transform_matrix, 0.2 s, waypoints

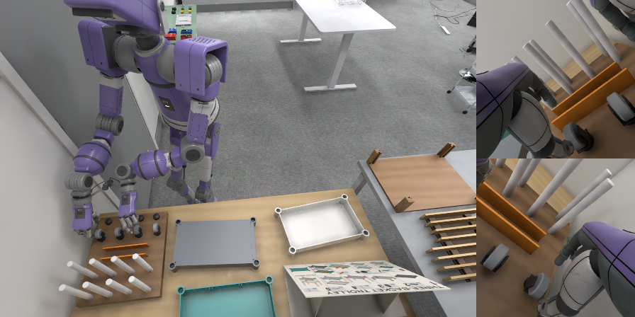R 527 -113 76, 6 -11 -99, 87 49 0, 36, tips 15 12 124, 15 82 125, 6 44 74, -10 40 66. L 449 20 76, 27 29 -92, -81 -46 -38, 36, tips 15 -12 124, 15 -82 125, 6 -44 75, -10 -40 66. Base. Camera 640 573 989, -58 -25 -77, -39 92 0
right matrix: -0.491 0.869 0.061 0.527 0.862 0.495 -0.109 -0.113 -0.125 -0.001 -0.992 0.076; gripper: 0.036; thumb: 0.015 0.012 0.124; index: 0.015 0.082 0.125; middle: 0.006 0.044 0.074; ring: -0.010 0.040 0.066
left matrix: 0.530 -0.806 0.265 0.449 -0.841 -0.458 0.287 0.020 -0.110 -0.375 -0.920 0.076; gripper: 0.036; thumb: 0.015 -0.012 0.124; index: 0.015 -0.082 0.125; middle: 0.006 -0.044 0.075; ring: -0.010 -0.040 0.066
base: 0.000 0.000 0.000

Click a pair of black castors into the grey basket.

right matrix: -0.491 0.869 0.060 0.527 0.862 0.495 -0.109 -0.114 -0.125 -0.002 -0.992 0.049; gripper: 0.029; thumb: 0.015 0.016 0.124; index: 0.015 0.077 0.125; ring: -0.010 0.040 0.067
left matrix: 0.529 -0.806 0.264 0.450 -0.841 -0.458 0.288 0.021 -0.111 -0.375 -0.920 0.049; gripper: 0.028; thumb: 0.015 -0.017 0.124; index: 0.015 -0.077 0.125
